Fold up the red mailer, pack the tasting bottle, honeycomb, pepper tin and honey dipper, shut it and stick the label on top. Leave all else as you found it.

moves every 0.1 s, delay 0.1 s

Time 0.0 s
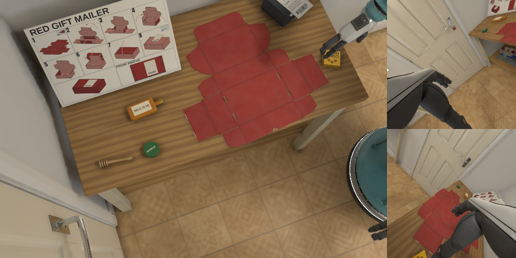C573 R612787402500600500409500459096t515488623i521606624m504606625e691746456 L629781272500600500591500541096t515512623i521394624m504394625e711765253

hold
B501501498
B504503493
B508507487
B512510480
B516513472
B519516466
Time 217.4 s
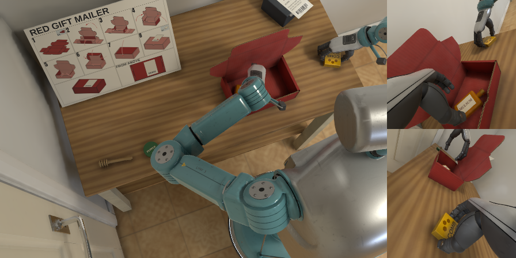C573 R620832415498600499401498513051t515513624i521579626m504579625e700758376 L547810378500600500485501401059t515490625i521416626m504416626e485775309

R493464494500505500500 L456502471501494500500
R486465489501510501500 L452503470500494500500
R480467484501515501500 L451503471500495500500
R475469480500517500500 L449504473500495500500
R473471479500519500500 L449505474500495500500
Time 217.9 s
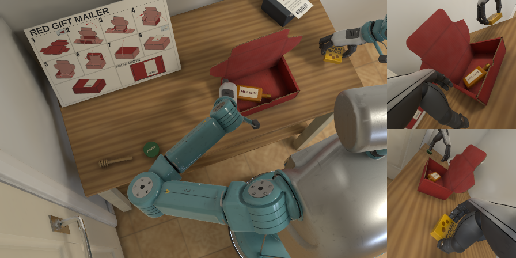C573 R615815411497600501403497525051t515513624i521579626m504579625e703751375 L524811364500600502495502400078t515500625i521407626m504406626e472767285

R471475479500519501500 L448506476499495500500
R470479478500520501500 L448506476499495500500
R469485478500520501500 L448507476499495500500
R467489477500520500500 L448507476500494500500
R467492478499520500500e451532519 L448508476500494500500
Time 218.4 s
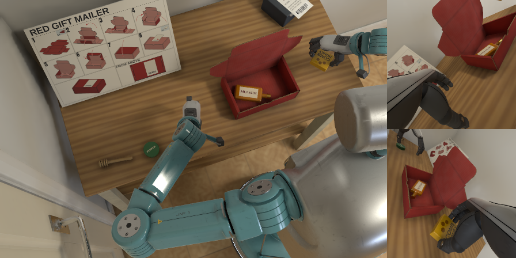C573 R600803399497600503417496556051t515513624i521579626m504579625e695759380 L497814350500600501503501400078t515500625i521407626m504406626e467750262

R467494479499520500500e444530517 L449508476500495500500
R467500483500519500500t499511499 L449509475499495500500
R467505487500519500500 L450509476499495500500
R468509491499519500500 L456508478499495500500
R469511492499519500500 L465506483500496500500
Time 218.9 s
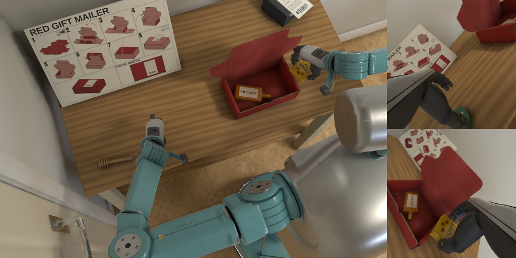C573 R583801390498600503442496581051t515513624i521579626m504579625e667775387 L471819337500600500513500401078t515500625i521407626m504406626e468736250

R473511493499516499500 L480503490
R478509495500513500500 L492501496
R487505497500508500500 L499500500
hold
hold
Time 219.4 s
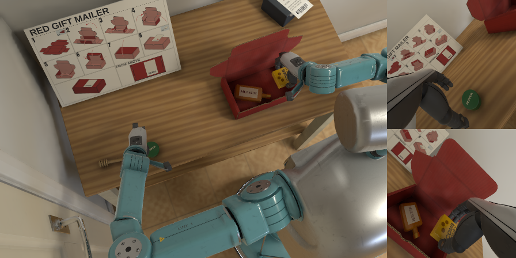C573 R571806386498600502465498593051t514513624i521579626m504579625e646783384 L461820333500600500516500401078t515500625i521407626m504406626e469733248

hold
Rt501511499
R499506502 L504505501t500496500i500504500m500505500
R498516504e505501500 L512514502
R498526506 L515521503t500496500i500504500
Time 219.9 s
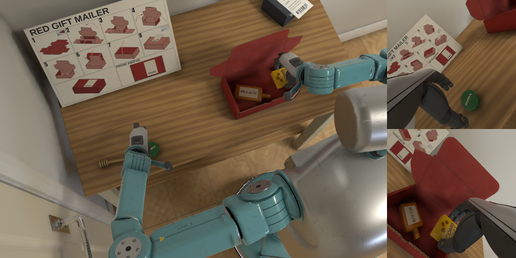C573 R570808387498600502465498594051t514513624i521579626m504579625e646783384 L462822333500600500516500401075t515498625i521409626m504408626e468733249

R498533507 L512522502t500496500i500504500m500505500
R498535506 L506520501t500496500i500504500m500505500
R498534504 L503518500t500496500i500504500m500505500
R499530502 L501513500t500496500i500504500m500505500
R500525501 Lt500496500i500504500m500505500
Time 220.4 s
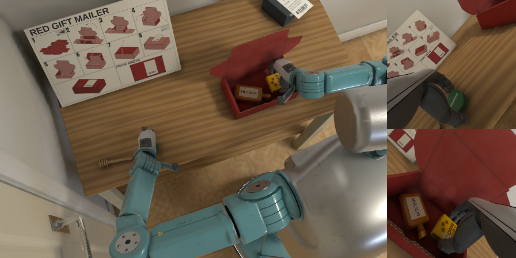C573 R569824390499600502465498594051t514513624i521579626m504579625e650786381 L467832334500600500516500401063t515493625i521415626m504416626e468740252

R501519500 Lt500496500i500504500m500505500
R500514500e502501498 L500500500t500496500i500505500m500505500
R500508500e501499500 Lt500496500i500505500m500506500
Lt500496500i500505500m500506500
R501506500t502512499 Lt500496500i500505500m500506500
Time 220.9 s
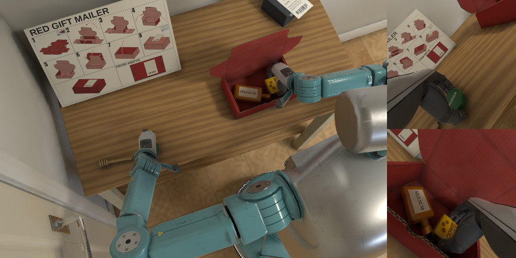C573 R569831390498600502465497594051t514513624i521578626m504579625e651788379 L467833334500600500516500401050t515487625i521422626m504423626e468741252

Lt500496500i500506500m500506500
Lt500501500i500506500m500500499
Lt500497499i500502499m500501499
Lt500491499i500503499m500502499
Lt501486499i500504499m500504499
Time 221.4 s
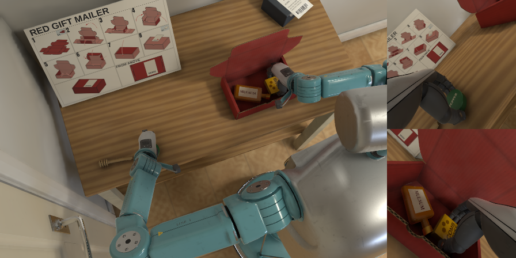C573 R569831390498600502465497593051t514512624i521578626m504579625e651788379 L467833334500600500516500401047t515488624i521426625m504426625e468741252

Lt501488499i500505499
Lt501488499i500507499m500506499
Lt500489499
hold
L499499501
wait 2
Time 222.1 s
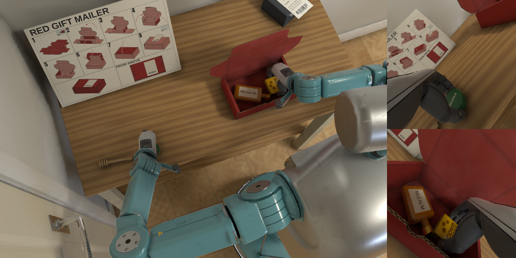C573 R569831390498600502465497593051t514512624i521578626m504579625e652788379 L467833334500600500516500401044t515486624i522426625m504427625e468741252

hold
R500500500500500500500
Rt503512499m500497500
hold
hold
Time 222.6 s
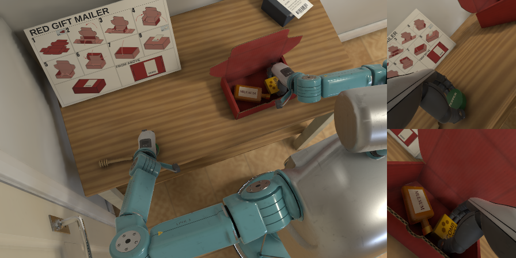C573 R569831390498600502464497593051t515512624i521578626m504579625e652788379 L466833334500600500516500401044t515486625i522426625m504427625e468741252

R500500500
hold
hold
hold
R500500500
hold
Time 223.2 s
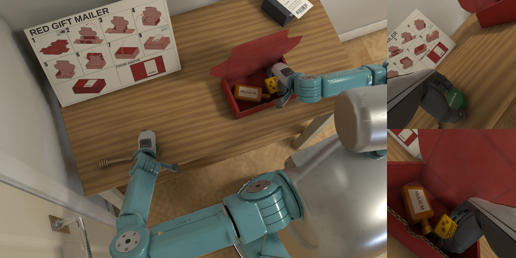C573 R569831390498600502464497593051t516513624i521579626m504579625e652788379 L466833334500600500516500401044t515486625i522426625m504427625e468741252

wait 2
Rt500509499i500495499m500497499
Rt500503500i500498500m500499500
Rt500499500i500501500m500501500
Rt500499500i500501500
Rt500498500i500502500m500502500
Rt500498500i500502500m500503500
Rt500496500i500505500m500505500
Rt500497500
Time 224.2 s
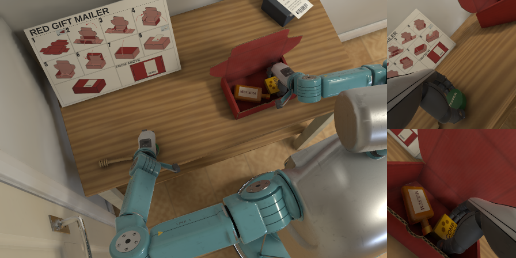C573 R569831390498600502465497593057t516510624i521582626m504582625e652788379 L466833334500600500516500401044t515486625i522426625m504427625e468741252

Rt500499500
hold
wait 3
R500497499
R500492499
R501484498
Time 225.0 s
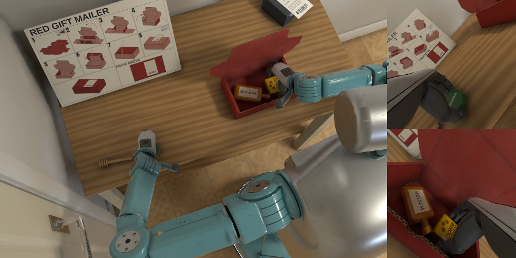C573 R569830390498600502465497593062t516508624i521585626m504585625e652788379 L466833334500600500516500401044t515486625i522426625m504427625e468741252

R501477498
R502472496
R502468495500500499500
R502469494e492492508
R502473494e492492508
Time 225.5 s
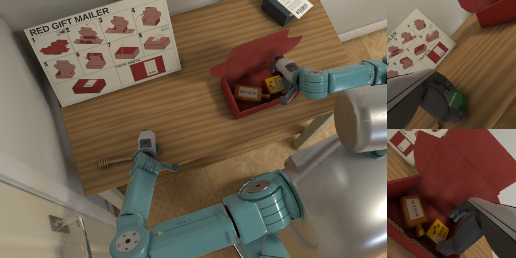C573 R570817388498600502465497594062t516508624i521585626m504585625e650786381 L466833334500600500516500401044t515486625i522426625m504427625e468741252

R501483496
hold
R500499500
hold
hold
R513493502500496500500 L500489500t501486498i499508499m501506498
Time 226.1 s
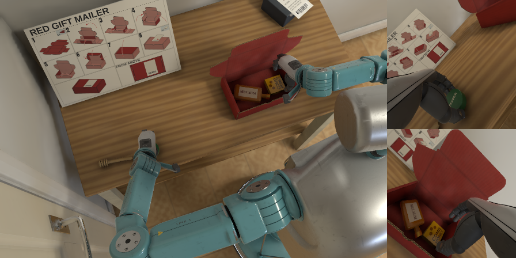C573 R571811387499600502465497594062t516508624i521585626m504585625e647784383 L466833334500600500516500401044t515486625i522426625m504427625e468741252

R527485504501491500500 L501478501t501483498i499509499m501507498
R539480508501487501500 L507470503t501483497i499510498
R544481513500485500500 L516470507500499500500
R547487520500483500500 L528476514500498500500
R547496525500482500500e576458491 L539484520500498500500
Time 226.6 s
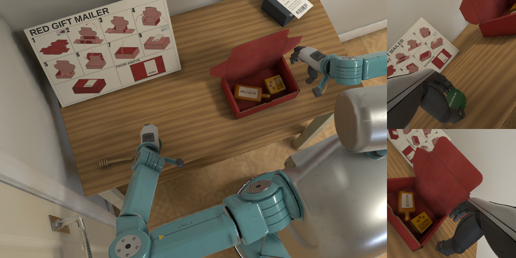C573 R587803391498600503447497585062t516508624i521585626m504585625e666777386 L471821336500600500517500402044t515485624i521426625m504427625e468736250

R546506528499483500500e571455483 L547488524500498500500
R543513529499484499500e559457479 L550490525500497500500
R537517526499486500500 L550491526500497500500
R529516521500488500500 L550491526500497500500
R516510512 L551492525500497500500
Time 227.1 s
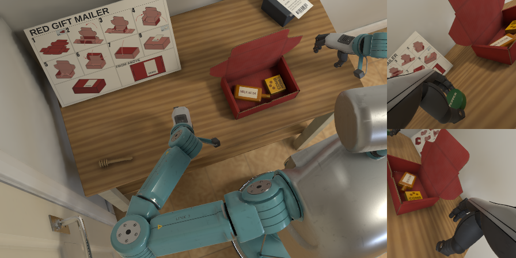C573 R609808404498600501425498566062t516508624i521585626m504585625e699757378 L495815349500600500522500402044t515485624i521426625m504427625e467748259

R505504504 L551492525500497500500
R500501500 L551492525500498500500e515539553
L550492526500498500500
L551492526500497500500
L551493525500497500500
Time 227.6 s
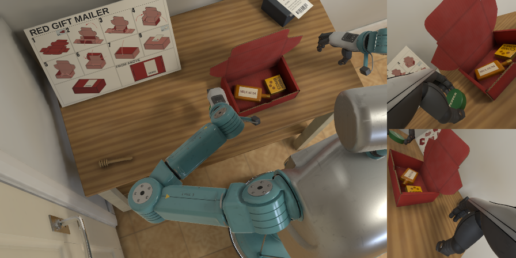C573 R611809406498600501423498564062t516508624i521585626m504585625e702753376 L521811362500600500527500404044t515485624i521426625m504427625e473770285

L551493525500497500500e537521557
L551494525500497500500
L551494526500497500500
L552495526500498500500
L552496526500498500500e547503542
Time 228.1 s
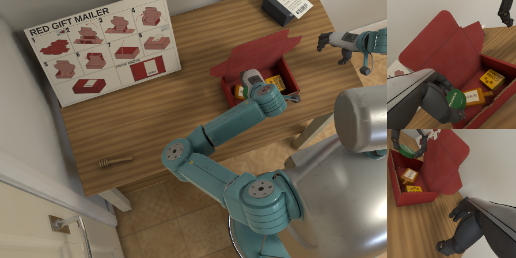C573 R611809406498600501423498564062t516508624i521585626m504585625e702754376 L548807375500600500532500405044t515485624i521426625m504427625e493781313

L550496525500498500500e547499537
L544496521500498500500e542497529
L536497517501498499500e534496521
L521498510e520497511
hold
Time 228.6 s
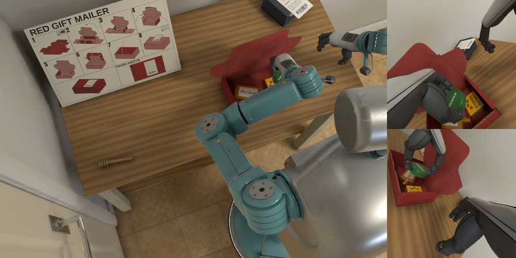C573 R611809406498600501423498564062t516508624i521585626m504585625e702754376 L571806387500600500536500407044t515485624i521426625m504427625e517780332

R500500500
L499500500500500500500
hold
L500500500
L499506502
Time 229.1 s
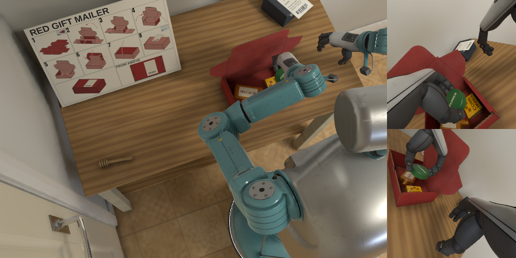C573 R611809406498600501423498564062t516508624i521585626m504585625e702753376 L571806387500600500536500407044t515485624i521426625m504427625e517780332

L498517505
L497528507
L497535507
L497534505
L499530502
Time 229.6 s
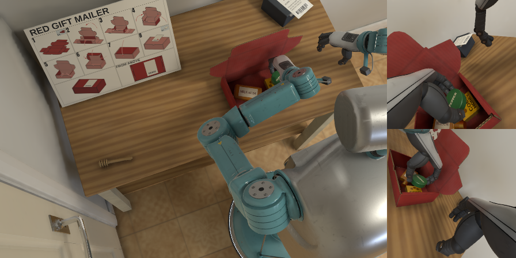C573 R611809406498600501423498564062t516508624i521585626m504585625e702753376 L569818390500600500536500407044t515485624i521426625m504427625e517783329

L500523501
L500517500e500502497
L500509500
hold
L500501500
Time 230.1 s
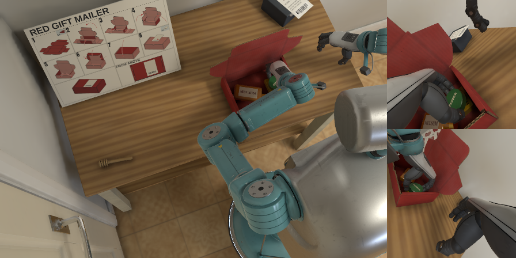C573 R611809406498600501423498564062t516508624i521585626m504585625e702753376 L569827390500600500536500407044t515485624i521426625m504427625e517786326

Lt500483498m500508498
hold
Lt500487498i499507499m500506498
Lt500495500i500502500m500502500
Lt501500500i500499500m500499500
Lt500501500i500499500m500498500
Lt500501500i500498500m500498500
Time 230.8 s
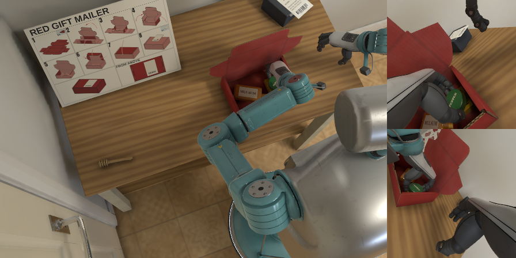C573 R611809406498600501423498564062t516508624i521585626m504585625e702753376 L569827390500600500536500407046t515487625i521426625m504427626e517786326

Lt500502500i500498500m500497500
Lt500504500i500496500m501496500
hold
Lt500501500i500496500m500496500
Lt500498500m500497500
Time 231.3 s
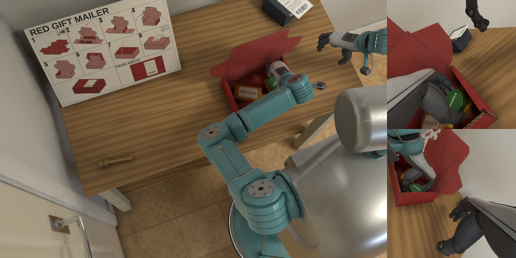C573 R611809406498600501423498564062t516508624i521585626m504585625e702753376 L569827390500600500536500407054t515490625i521421625m504422626e517786326

Lt500497500
hold
L500499500
L500492500
L500483499
L501475497
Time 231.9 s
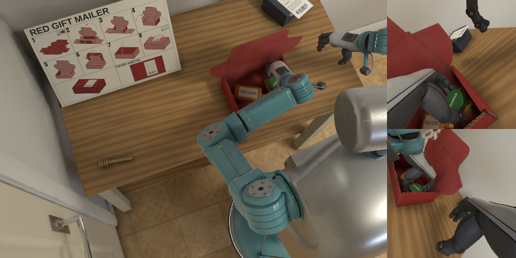C573 R611809406498600501423498564062t516508624i521585626m504585625e702753376 L569826390500600500536500407054t516488625i521419625m504419626e517786326

L502470495
L503470493
L503473493
L502484495
L501494498
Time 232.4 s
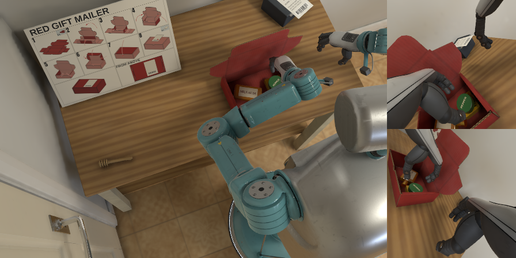C573 R611809406498600501423498564062t516508624i521585626m504585625e702753376 L570812387500600500536500407054t516488625i521419625m504419626e517783329

hold
hold
L487500494t500497500i500503500m500503500e486499495
L473501487500501500500t500495500i500505500m500505500e472500487
L460501482m500505500e461501478
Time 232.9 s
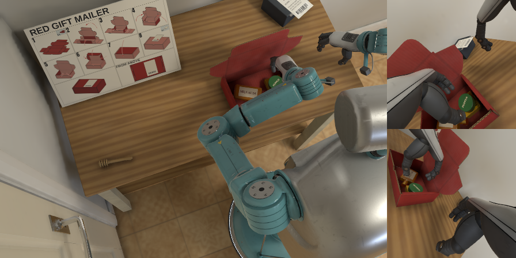C573 R611809406498600501423498564062t516508624i521585626m504585625e702753376 L569810386500600500536500407053t516488625i521419625m504419626e516782329

L454501479500501500500t499495500i500505500m500505500e457500471
L451501478500502500500t499496500i500504500m500504500e455497466
L450501477t500496500e455493462
L449501477499501500500t500496499i500503499m500502499
L450501477499502500500t500499500i500501500
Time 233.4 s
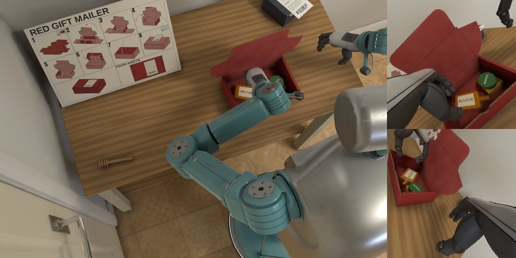C573 R611809406498600501423497564062t516508624i521585626m504585625e702753376 L543811374500600501533500406039t515481625i521427625m504427625e489780309

L450502477t500499500
L450502478500501501500m500499500
L450503478500501501500e468472450
L451504477500502500500
L450504477
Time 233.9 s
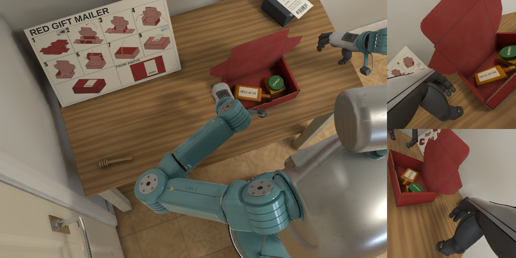C573 R611809406498600501423498564062t516508624i521585626m504585625e702753376 L520811363500600500531500405037t515479624i521427625m504427625e475772288

L450504477500501500500
L450503478500501500500
L450503478500502500500
L450504478
L450504477500501500500
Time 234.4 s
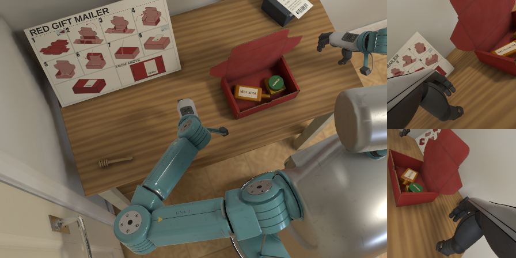C573 R611809406498600501423498564062t516508624i521585626m504585625e702753376 L494813352500600500528500404037t515479624i521427625m504427625e467752264

L450505477500501500500
L450505478500502500500
L451506478
L451507478500501500500
L451507477499502500500
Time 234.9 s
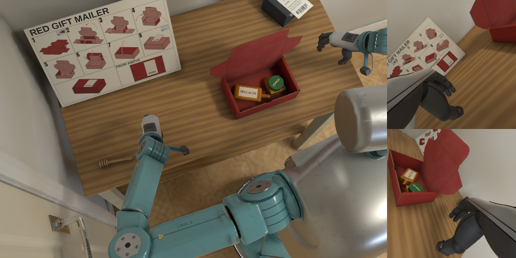C573 R611809406498600501423498564062t516508624i521585626m504585625e702753376 L468816340500600500525500403037t515479624i521427625m504427625e468736251

L450507478
L450506478500502500500
L452506478
L458505481
L466505485500501501500
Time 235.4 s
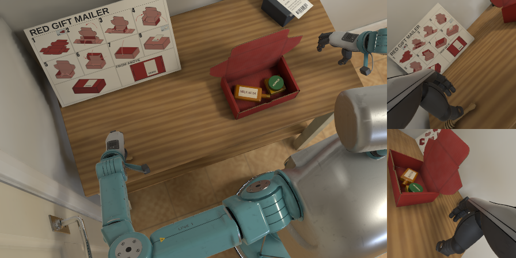C573 R611809406498600501423498564062t516508624i521585626m504585625e702753376 L443819328500600500523500403037t515479624i521427625m504427625e469732248

L480502492
L493501497500501500500
hold
hold
L501500500
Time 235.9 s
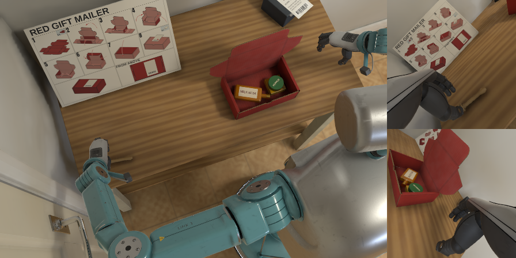C573 R611809406498600501423498564062t516508624i521585626m504585625e702753376 L433820324500600500522500402037t515479624i521427625m504427625e468734249

L505505500t500495500i500505500m500504501
L513514502500501500500
L516521503500502500500t500495500i500505500m500504500
L513523503500502500500t500495500i500505500m500506500
L508520502t500496500i500505500m500506500
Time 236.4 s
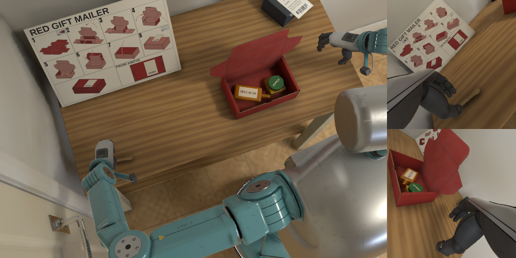C573 R611809406498600501423498564062t516508624i521585626m504585625e702753376 L437825324500600500520500402029t515475624i521432625m504430626e468735250

L504518501t500496500i500505500
L501513500t500496500i500506500m500506500
Lt500496500i500506500m500506500
Lt500496500i500506500m500506500
Lt500495500i500506500m500506500
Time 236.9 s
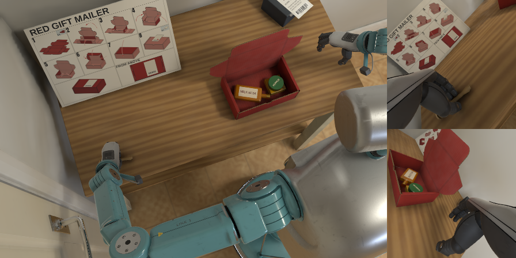C573 R611809406498600501423498564062t516508624i521585626m504585625e702753376 L439833325500600500520500402015t515469624i521440626m504439626e468740252

Lt500495500i500506500m500506500
Lt500495500i500506500m500506500
Lt500499499i500502499m500501499
Lt500493497i500505497m500502498
Lt501486495i499508496m500503497
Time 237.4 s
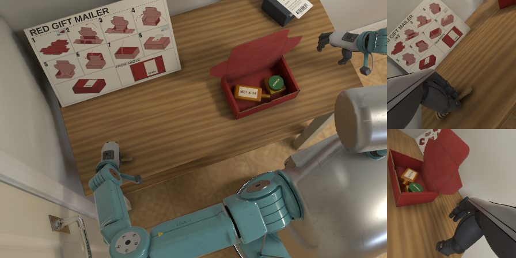C573 R611809406498600501423498564062t516508624i521585626m504585625e702753376 L439833325500600500520500402005t515466625i521446626m504445626e468740252

Lt501482494i499510496m500505498
Lt502484495m500505498
L500499500
L500490500
L500479500
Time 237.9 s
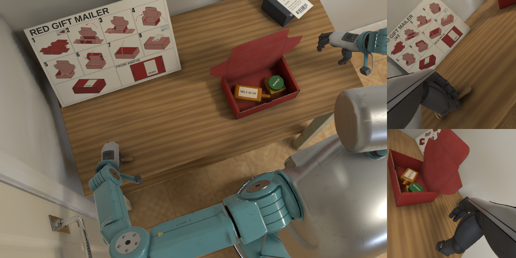C573 R611809406498600501423498564062t516508624i521585626m504585625e702753376 L439833325500600500520500402004t515464624i521446626m504445626e468740252

L505472503
L513471506500501500500
L526477513500502500500
L537485518500503500500
L545491522500503500500
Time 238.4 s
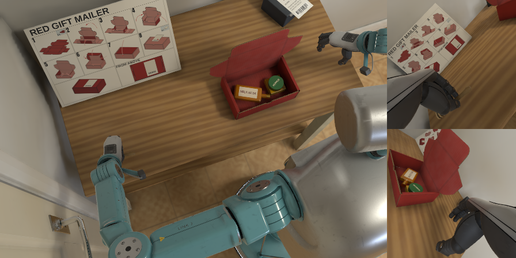C573 R611809406498600501423498564062t516508624i521585626m504585625e702753376 L445821328500600500518500402004t515464624i521446626m504445625e469732248

L548493524500503499500
L550493525500503499500
L550494524500503500500
L549494525501504500500
L549494525501504499500
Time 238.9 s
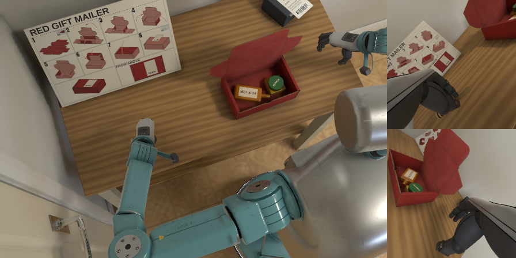C573 R611809406498600501423498564062t516508624i521585626m504585625e702753376 L469817340500600500513500401004t515464624i521446626m504445625e468736251

L549493524500503499500e497525522
L549493524500503500500
L549493524500504500500
L549494524500504500500
L549494524500503500500
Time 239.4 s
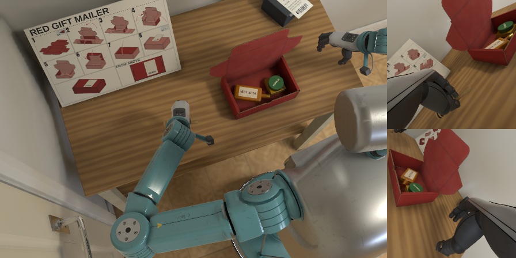C573 R611809406498600501423498564062t516508624i521585626m504585625e702753376 L495813352500600500506500400004t515464624i521446626m504445625e467750263

L549494524500503500500
L549494524500504500500
L550494524500504500500
L549493524500503500500e520523551
L549493524500503500500
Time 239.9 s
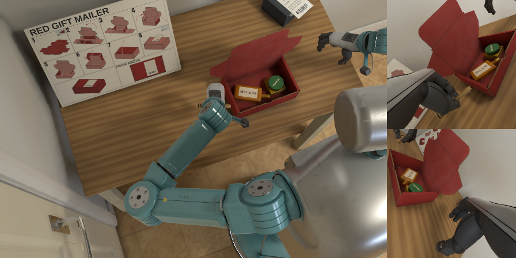C573 R611809406498600501423498564062t516508624i521585626m504585625e702753376 L520810365500600500500500400004t515464624i521446626m504445625e472768285

L549493524500504500500
L548494523500504500500
L542495521500503500500
L534496517501502500500
L520497509
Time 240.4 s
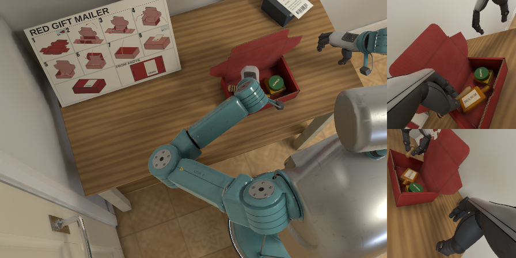C573 R611809406498600501423498564062t516508624i521585626m504585625e702753376 L544807377500600500494500400004t515464624i521446626m504445625e486776310

hold
L500500500
hold
hold
L499511504
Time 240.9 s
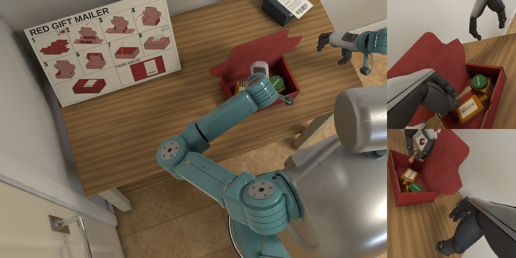C573 R611809406498600501423498564062t516508624i521585626m504585625e702753376 L549806380500600501493500400004t515464624i521446626m504445625e490777314

L497522507
L497531508e501507493
L497534506
L498531504
L499526501
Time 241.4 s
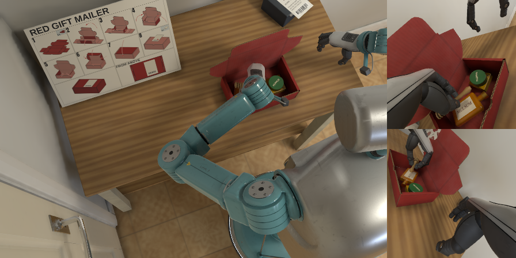C573 R611809406498600501423498564062t516508624i521585626m504585625e702753376 L548817383500600500493500400004t515464624i521446626m504445625e491780311

L500518500
L500512500
L501506500
hold
hold
